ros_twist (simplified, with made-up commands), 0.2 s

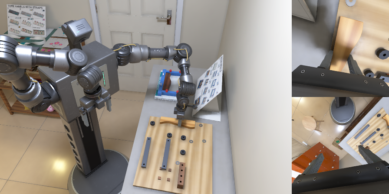R 364 -130 494, 0 0 -100, 0 100 0, 110. L 401 436 35, 0 0 -100, 55 -83 0, 46. Base. Camera 1041 -512 1282, -52 52 -67, 71 70 -1

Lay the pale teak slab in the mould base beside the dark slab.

right_twist: {linear: {x: 0.000, y: 0.000, z: 0.000}, angular: {x: 0.00, y: 0.00, z: 0.00}}
right_gripper: {position: 0.110}
left_twist: {linear: {x: 0.000, y: 0.000, z: 0.002}, angular: {x: 0.00, y: 0.00, z: 0.00}}
left_gripper: {position: 0.033}
cmd_vel: {linear: {x: 0.000, y: 0.000}, angular: {z: 0.00}}
